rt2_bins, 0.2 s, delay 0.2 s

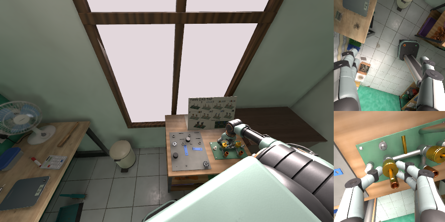R 296 -598 83, -6 -8 -99, -57 -82 10, 25, tips 0 -21 146, 12 21 147, -12 21 147. L 388 452 521, 1 -1 -100, 0 -100 1, 126, tips 0 75 145, 12 -74 147, -12 -74 147. Base. Head -26 46. Camera 124 -35 862, 63 -30 -72, -43 -90 0

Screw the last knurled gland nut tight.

0 128 128 128 128 128 60 234 128 128 128 128 128 128 128 128 128 128 128 128 128 128 128 0 128 128 128 128 128 128 128 128 128 128 128 128 128 128
